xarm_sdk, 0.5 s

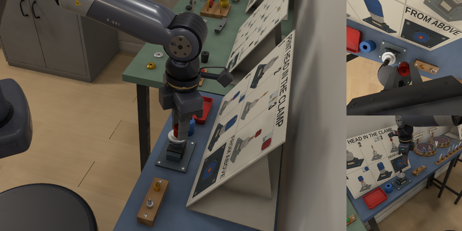R 483 -358 138, 0 0 -100, -9 -100 0, 27. Camera 231 -827 638, 34 68 -65, 91 -42 3
arm.set_servo_cartesian([482.6, -357.7, 138.4, 179.9, 0.1, -5.2])
arm.set_gripper_position(208)

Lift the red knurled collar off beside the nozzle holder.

arm.set_servo_cartesian([458.8, -415.9, 61.2, 179.9, -0.2, -27.3])
arm.set_gripper_position(0)
